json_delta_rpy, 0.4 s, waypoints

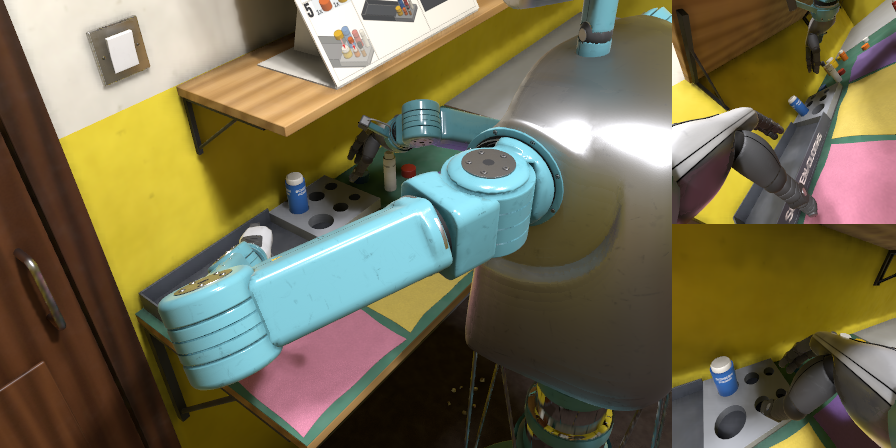R 526 -69 141, 47 35 -81, 63 -77 3, 56, tips 15 11 124, 21 82 126, 4 82 125. L 459 244 117, 27 -26 -93, -68 63 -37, 96, tips 15 12 123, 21 -106 124, 4 -106 125. Base. Camera -217 738 813, 57 -57 -60, -75 -66 -9

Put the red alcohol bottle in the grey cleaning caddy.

{"right": {"position": {"x": -86.0, "y": -129.8, "z": -1.4}, "rotation": {"roll": 0.2, "pitch": -0.1, "yaw": 2.3}, "thumb": {"thumb_x": 0.1, "thumb_y": -0.7, "thumb_z": 0.0}, "index": {"index_x": -0.1, "index_y": -0.1, "index_z": 0.0}, "middle": {"middle_x": 0.0, "middle_y": 0.1, "middle_z": 0.0}}, "left": {"position": {"x": -0.1, "y": 0.1, "z": -0.1}}, "base": {"forward": -0.1, "left": 0.2, "turn_left": 0.0}}
